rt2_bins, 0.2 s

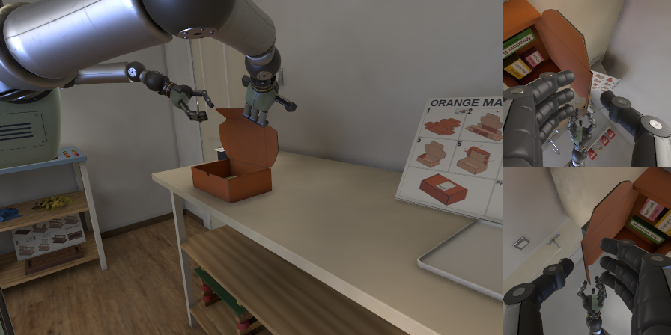R 619 -168 263, 52 69 -51, -70 1 -71, 30, tips 0 -25 145, 23 23 147, 0 23 147, -23 23 147. L 624 171 264, 50 -71 -51, 71 -1 71, 30, tips 0 25 144, 23 -23 147, 0 -23 147, -23 -23 146. Base. Camera 56 -864 326, 57 78 -24, 80 -60 -7

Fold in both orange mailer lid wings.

0 132 123 130 127 152 128 194 128 128 128 128 128 128 128 128 128 128 128 128 132 133 129 130 150 130 194 128 128 128 128 128 128 128 128 128 128 128 128 128 128 128
